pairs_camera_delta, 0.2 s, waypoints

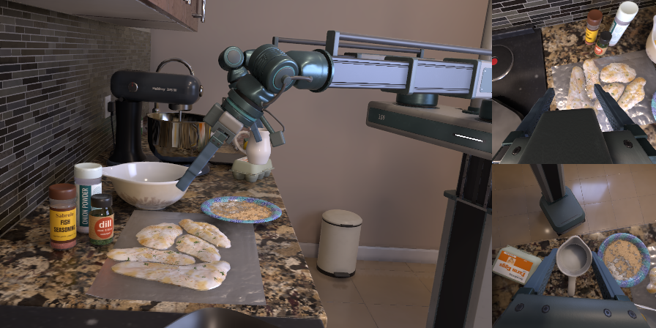R 42 -83 1420, 36 92 13, -21 22 -95, 63. L -102 22 852, -62 76 21, 6 -23 97, 80. Camera 419, 7 -97 -23

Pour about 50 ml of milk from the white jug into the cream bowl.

R: position x=-10 y=-2 z=-6 rotation rx=-0.6 ry=+3.0 rz=-0.2 grip=-10 | L: position x=+0 y=+0 z=+0 rotation rx=+0.0 ry=+0.1 rz=-0.1
